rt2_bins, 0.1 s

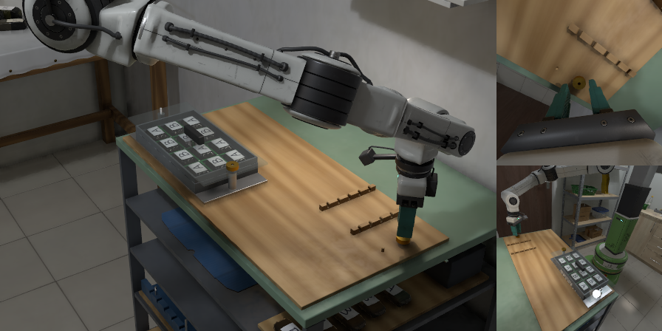R 887 -141 53, 0 0 -100, 65 76 0, 37. Base. Camera 73 -993 871, 41 75 -52, 88 -47 1

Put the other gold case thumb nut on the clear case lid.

0 128 128 123 128 128 130 155 128 128 128
